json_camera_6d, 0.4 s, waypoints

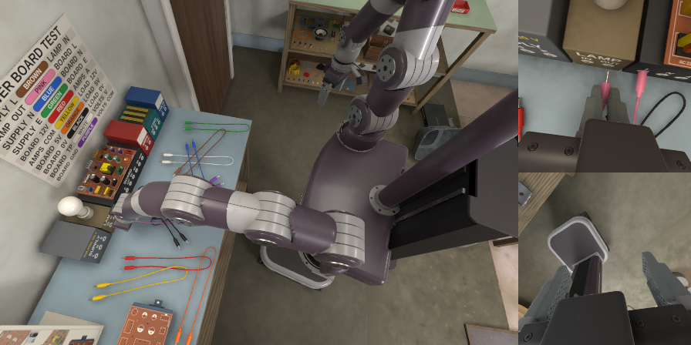R 259 -289 873, -3 44 90, 68 -65 34, 94. L -462 158 819, -51 29 81, 19 -88 44, 11. Base. Camera 872, 4 -44 -90
{"right": {"position": [0.259, -0.289, 0.873], "rotation": [-0.729, -0.624, 0.280, 0.683, -0.646, 0.340], "gripper": 0.094}, "left": {"position": [-0.462, 0.158, 0.819], "rotation": [-0.839, -0.378, -0.390, 0.191, -0.878, 0.440], "gripper": 0.011}, "base": [0.000, 0.000, 0.000]}

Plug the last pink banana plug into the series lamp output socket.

{"right": {"position": [0.260, -0.289, 0.873], "rotation": [-0.730, -0.624, 0.280, 0.683, -0.646, 0.340], "gripper": 0.094}, "left": {"position": [-0.463, 0.159, 0.821], "rotation": [-0.834, -0.387, -0.393, 0.199, -0.876, 0.440], "gripper": 0.000}, "base": [0.000, 0.000, 0.000]}
